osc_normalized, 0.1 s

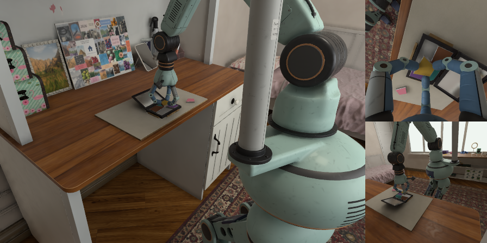R 434 181 46, 0 1 -100, 93 37 0, 31, tips 0 -24 132, 21 11 133, -20 11 133. Base. Camera -410 535 515, 76 -40 -52, -44 -90 5

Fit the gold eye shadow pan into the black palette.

[-0.010, -0.012, -0.023, 0.006, 0.004, 0.034, 0.77, 0.000, 0.000, 0.000, 0.000, 0.000, 0.000, 0.000, 0.000, 0.000, 0.000, 0.000, 0.000]
